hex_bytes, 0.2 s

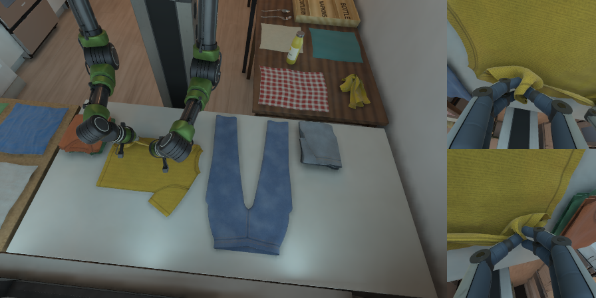R -381 798 479, -28 88 38, -96 -24 -14, 0, tips 0 -7 143, 12 9 145, -12 6 145. L -185 781 426, 4 88 47, -100 6 -3, 0, tips 0 6 143, 12 -7 146, -12 -6 145. Base. Camera 838, 3 88 48, 100 -3 0

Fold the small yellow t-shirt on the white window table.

8328057FE7E580A80EFFF8008008008008008008008008008357FE7F9800800800FFF800800800800800800800800800800800800
